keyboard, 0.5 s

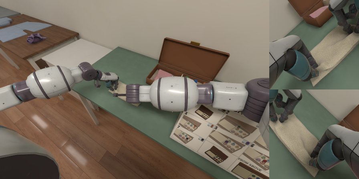R 3 625 456, 1 100 5, 19 -5 98, 0, tips 21 43 154, 25 66 155, 9 55 80. L -150 625 554, 5 100 4, -77 6 -63, 0, tips 20 -44 154, 25 -65 155, 9 -55 80. Base. Head 22 49. Camera 652, 0 76 65, 100 0 0

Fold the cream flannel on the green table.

R> a1 s8 z56 thumb 0 -41 0 index -4 45 -4 middle 0 0 9 L> a6 s5 z45 thumb -1 32 2 index -5 -42 -1 middle 0 0 10
